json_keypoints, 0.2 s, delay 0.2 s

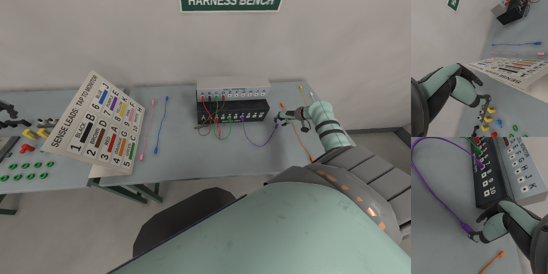R 320 -623 41, 9 -18 -98, 90 43 0, 15, tips 13 20 105, 13 59 105, 5 36 62. L 499 325 352, 17 18 -97, -72 70 0, 15, tips 13 -20 104, 13 -59 105, 5 -36 62. Base. Head -26 55. Camera 70 -32 627, 49 -25 -83, -44 -90 1
{"right": {"points": [309.9, -601.6, 158.3, 304.7, -630.8, 40.7, 336.2, -615.7, 40.7], "thumb": [12.7, 20.2, 104.8], "index": [12.8, 59.2, 105.2], "middle": [5.5, 36.1, 62.2]}, "left": {"points": [478.6, 303.4, 468.7, 486.8, 337.1, 352.5, 511.9, 312.8, 352.5], "thumb": [13.4, -19.8, 103.9], "index": [12.8, -58.6, 105.2], "middle": [5.3, -36.0, 62.3]}, "base": [0.0, 0.0, 0.000], "head": [-0.458, 0.960]}

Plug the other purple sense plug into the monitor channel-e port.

{"right": {"points": [307.7, -601.1, 135.2, 305.1, -631.8, 18.0, 335.4, -614.4, 17.9], "thumb": [13.1, 19.9, 104.7], "index": [12.5, 58.7, 105.1], "middle": [5.4, 36.3, 61.6]}, "left": {"points": [478.6, 303.1, 468.9, 486.9, 337.0, 352.7, 512.1, 312.4, 352.7], "thumb": [12.9, -19.2, 104.6], "index": [13.3, -58.2, 105.4], "middle": [5.3, -36.6, 62.1]}, "base": [0.0, -0.1, 0.000]}
